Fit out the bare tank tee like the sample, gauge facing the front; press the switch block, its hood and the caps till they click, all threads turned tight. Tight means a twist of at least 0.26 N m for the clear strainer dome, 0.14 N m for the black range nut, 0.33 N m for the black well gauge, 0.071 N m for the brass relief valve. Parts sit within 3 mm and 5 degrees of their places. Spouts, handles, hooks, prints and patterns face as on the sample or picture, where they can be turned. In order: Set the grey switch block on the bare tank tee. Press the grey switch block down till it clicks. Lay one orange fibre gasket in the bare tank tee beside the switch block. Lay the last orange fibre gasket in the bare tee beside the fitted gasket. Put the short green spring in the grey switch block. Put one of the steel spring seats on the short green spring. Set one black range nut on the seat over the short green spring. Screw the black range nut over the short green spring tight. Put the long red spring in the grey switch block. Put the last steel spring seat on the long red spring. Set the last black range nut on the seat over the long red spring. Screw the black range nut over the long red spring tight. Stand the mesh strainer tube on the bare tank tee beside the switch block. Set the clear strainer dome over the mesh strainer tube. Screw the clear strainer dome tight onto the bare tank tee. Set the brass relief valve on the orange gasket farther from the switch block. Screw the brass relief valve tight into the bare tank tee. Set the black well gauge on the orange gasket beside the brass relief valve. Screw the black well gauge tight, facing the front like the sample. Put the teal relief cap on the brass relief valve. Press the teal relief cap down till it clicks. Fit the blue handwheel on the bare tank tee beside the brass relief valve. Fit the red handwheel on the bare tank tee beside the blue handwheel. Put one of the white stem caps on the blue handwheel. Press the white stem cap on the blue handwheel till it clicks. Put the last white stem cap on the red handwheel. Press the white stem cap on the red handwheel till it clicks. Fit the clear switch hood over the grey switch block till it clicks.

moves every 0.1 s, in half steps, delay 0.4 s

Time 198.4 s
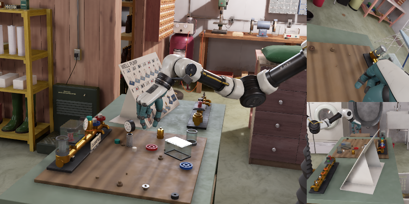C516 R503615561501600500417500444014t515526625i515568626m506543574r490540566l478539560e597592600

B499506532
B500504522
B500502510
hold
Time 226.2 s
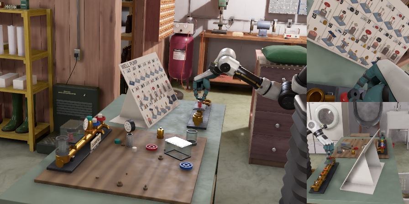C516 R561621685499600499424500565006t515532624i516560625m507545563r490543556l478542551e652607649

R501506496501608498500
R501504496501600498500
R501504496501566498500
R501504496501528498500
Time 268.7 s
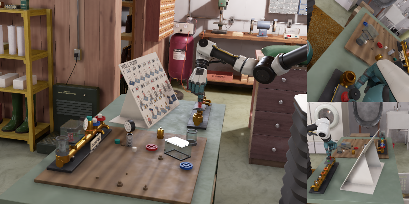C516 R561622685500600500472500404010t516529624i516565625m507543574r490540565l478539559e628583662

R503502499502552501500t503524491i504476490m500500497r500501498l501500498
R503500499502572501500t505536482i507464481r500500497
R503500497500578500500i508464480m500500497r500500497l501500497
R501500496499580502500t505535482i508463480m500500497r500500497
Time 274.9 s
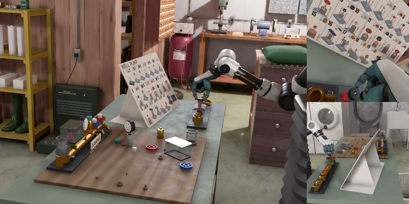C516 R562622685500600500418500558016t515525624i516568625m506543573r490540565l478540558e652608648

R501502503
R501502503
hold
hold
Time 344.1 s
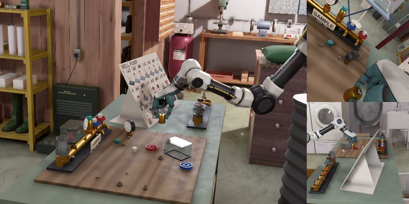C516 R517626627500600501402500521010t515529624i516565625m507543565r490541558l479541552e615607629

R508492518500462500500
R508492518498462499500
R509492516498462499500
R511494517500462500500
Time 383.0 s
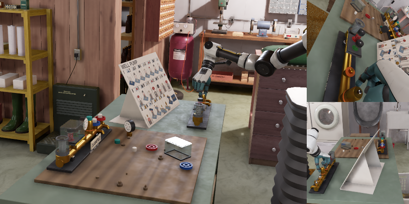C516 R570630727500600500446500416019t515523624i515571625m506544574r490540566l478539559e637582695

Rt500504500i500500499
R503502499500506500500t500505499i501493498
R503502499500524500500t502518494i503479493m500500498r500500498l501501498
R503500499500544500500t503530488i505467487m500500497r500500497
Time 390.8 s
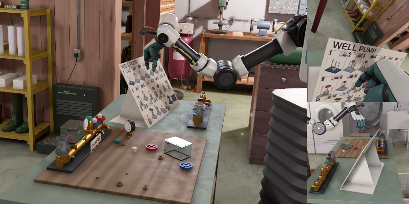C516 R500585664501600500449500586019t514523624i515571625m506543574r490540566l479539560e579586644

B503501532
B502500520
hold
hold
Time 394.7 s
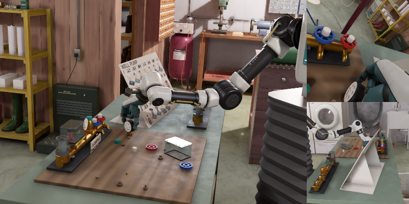C516 R484637627500600500432500573029t515517625i515578626m506543574r490540566l479539560e580603625

R500464500m500500497r500500497
R500438500t501524494i502476494m500500497r500500497l501501497
R503418499m500500497
R505406498500496500500m500500497r500500497
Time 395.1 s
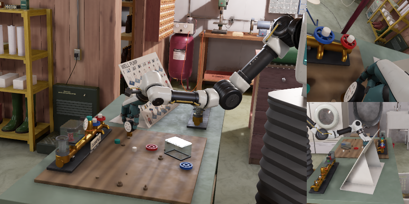C516 R484637627500600500432500573026t515518625i516576626m506543572r490540564l479539558e580603625

R505408498500490500500m500500497r500500497l500500498
R505436498500478500500
R505464498500468500500m500500497r500501497l500501498
R507486498500462500500
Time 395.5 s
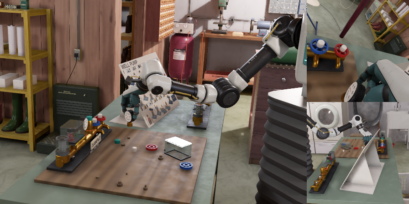C516 R484626627500600500432500573026t515519624i514576625m507543569r490540561l479540555e578601626

R507488498500460500500
R510490495500458500500m500501498r500501499l500501499
R510488495500460500500
R510490495500460500500
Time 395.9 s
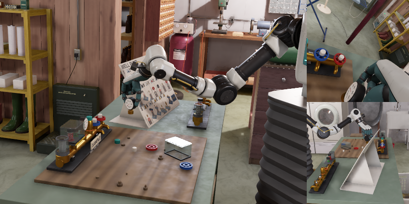C516 R485613626500600500422500563026t515519624i514576625m507543566r490540558l479540553e576599629

R510490495500460500500m500501499r499502499
R511490494497460501500
R511490494497460501500
R513492494500460500500
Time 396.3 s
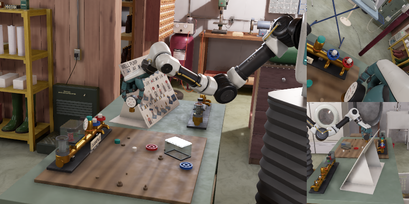C516 R486610626500600500407500535026t515519624i514576625m507544563r490541556l478542551e578600637

R513494494500460500500
R513494494500460500500
R513494494500458500500
R513494494500460500500
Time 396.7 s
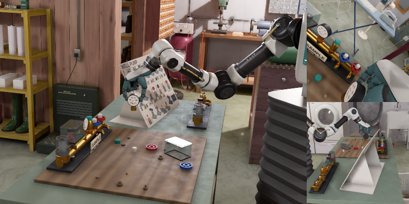C516 R488608625500600500400500508026t515519624i514576625m506545562r490543556l478542551e580598648

R513494494498460499500
R513496494498460499500
R514496492500460500500
R512494492499460502500
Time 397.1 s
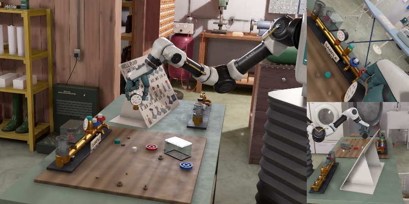C516 R490607624500600500402500479026t515519624i514576625m506545562r490543556l478542551e581594657

R512494492499460502500
R513496494500460500500
R513496494500460500500
R513496494498458499500
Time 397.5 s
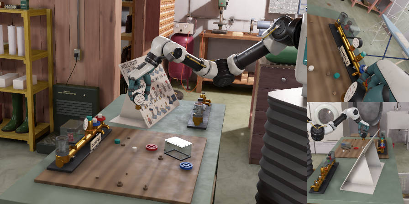C516 R492606623500600500412500453026t515519624i514576625m506545562r490543556l478542551e581589666

R514496492498458499500
R513496494500460500500
R513496494500460500500
R514496492500460500500
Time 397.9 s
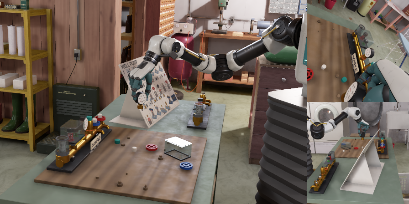C516 R494605622500600500429500430026t515519624i514576625m506545562r490543556l478542551e580584670

R512494492500460500500
R512496492500460500500
R514496492500460500500
R516496493500460500500t500523494i504475494
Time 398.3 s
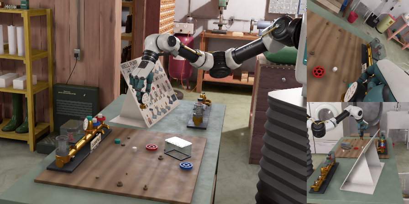C516 R497604621500600499452500412026t515519624i514576625m506545562r490543556l478542551e578581670

R513496494500460500500
R513496494500460500500
R514496492500460500500
R514494492500460500500
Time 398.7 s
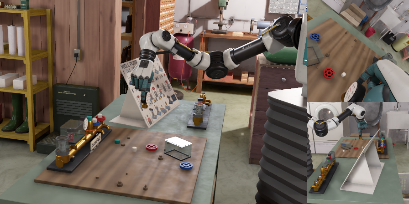C516 R498603620500600499475500403026t515519624i514576625m506545562r490543556l478542551e574581666

R514494492500462500500t504523495
R512496496502468501500
R510498497502474501500
hold
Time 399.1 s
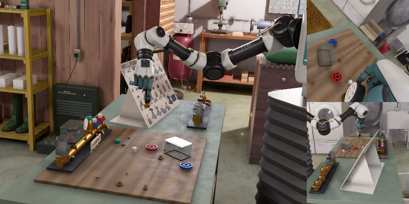C516 R501602618500600499507499400026t512519624i516576626m506545562r490543556l478542551e570581660

hold
R504500500501500498500
hold
R503500499500500500500
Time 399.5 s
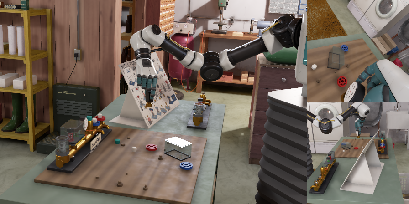C516 R503602618500600500528500404027t514519624i516575626m506545562r490543556l478542551e567580654

R503500499t504524495i502476494 B499500500
B497498501
B493496502
B489494503
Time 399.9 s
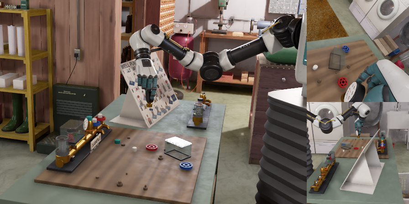C516 R503602618501600500528500404027t514519624i516575626m506545562r490543556l478542551e566580653

B485492503
B482491504
B478489505
B475487506
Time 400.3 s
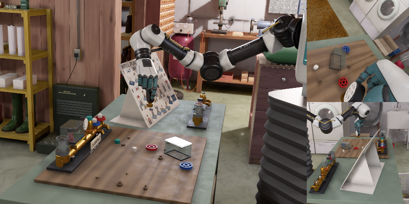C516 R503602618501600500529500404027t515519624i516575626m506545562r490543556l478542551e567580654

B472485506
B470484507
B466482508
B464481508
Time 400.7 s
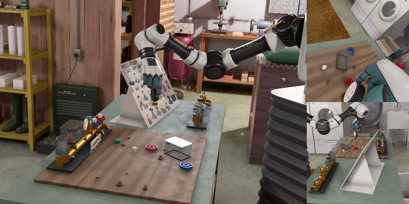C516 R509602625501600500530500405027t515519625i516575626m506545562r490543556l478542551e571580660

B462480509
B460479509
B459478510
B456476510
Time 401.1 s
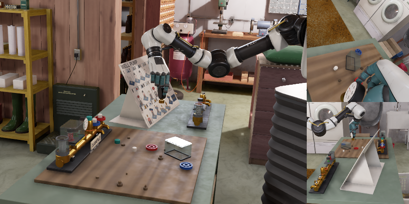C516 R516602635501600500532500405027t515519625i516575626m506545562r490543556l478542551e577580671

B456476510
B455476511
Rt504524494 B454476511
B453475511
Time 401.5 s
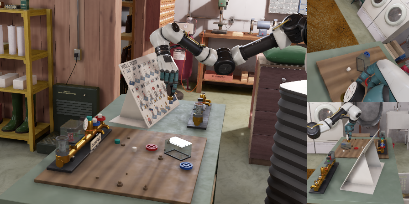C516 R526602648501600500535500406027t515519625i516575626m506545562r490543556l478542551e585580686

B454475511
B454476510
B454477509
B456477511
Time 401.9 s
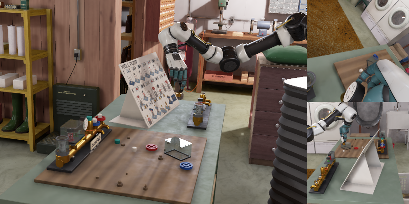C516 R536602663501600500538500407027t516519625i516575626m506545562r490543556l478542551e594580702

R451520466 B458476511
R453514499501508503500 B460477510
R460514525 B461479509
R469508524500510504500t501524494 B462480509
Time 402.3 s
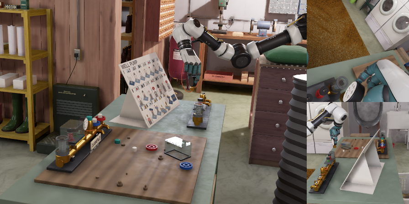C516 R551600681500600500542500409027t517519625i516576626m506545562r490543556l478542551e601579712

R481500510 B464481510
B467481509
R531480469 B469484507
R535484475 B472487505
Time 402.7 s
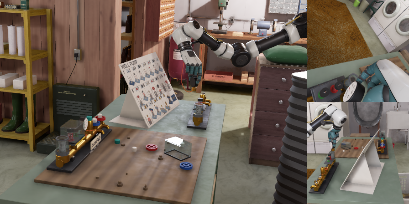C516 R553603694502600500544499410027t517519625i516576626m506545562r490543556l478542551e607578724

R521494485502496501500 B475488505
R504502495 B478489505
R493508497 B482490504
R493508495501498498500 B486492503
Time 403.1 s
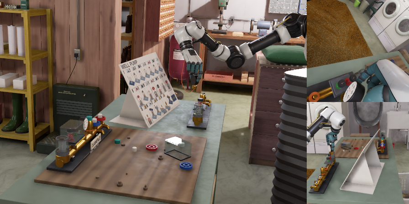C516 R558602705500600499544499410027t517519624i516576626m506545562r490543556l478542551e614581742

R497504490 B490494502
B493496502
Rt500523495
hold
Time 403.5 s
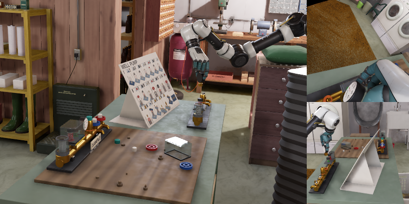C516 R564601711500600499546499411027t517519624i516576626m506545562r490543556l478542551e618581751

hold
R498506495
hold
hold
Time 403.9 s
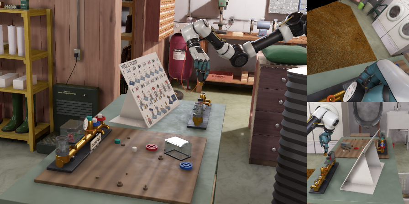C516 R565601714500600499547499412027t516519625i516576626m506545562r490543556l478542551e619581754

hold
hold
hold
R505518487500500500500
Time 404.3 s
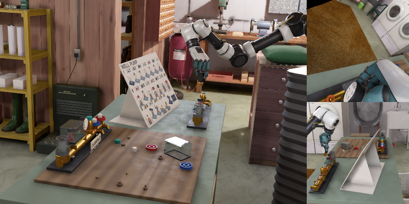C516 R565601714500600499547499412027t515519625i516575626m506545562r490543556l478542551e619581754

R511542483t503524494
R511572483
R508588486502498501500
R502580490
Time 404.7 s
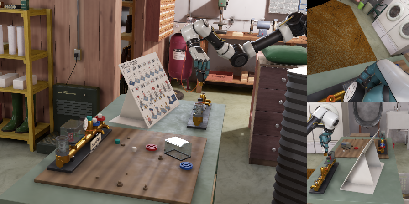C516 R565601714500600499547499412027t515519625i516575626m506545562r490543556l478542551e619581754

R500564494
R500538494
R500518496
hold
